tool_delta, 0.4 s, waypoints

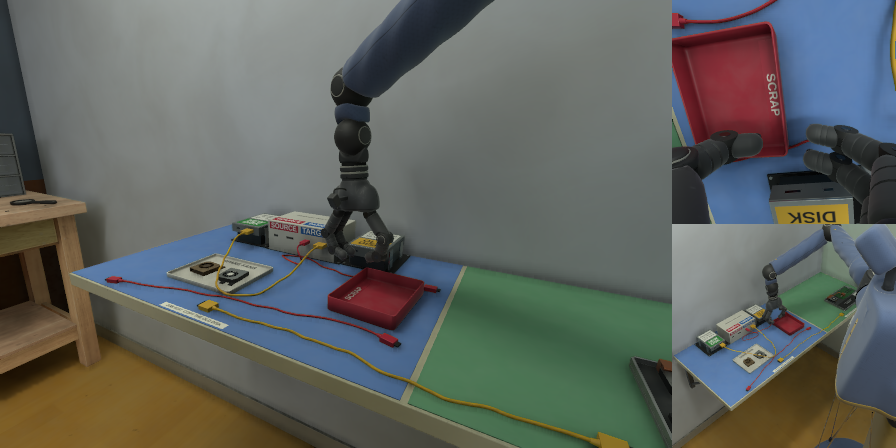R 54 269 704, 8 100 -6, -75 10 66, 43, tips 0 -34 158, 15 32 160, -15 32 160. Base. Camera 332, 0 26 97, 100 -2 0

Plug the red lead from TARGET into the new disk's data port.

R455370525494501515499t500500500i500500500m500500500 B500500500
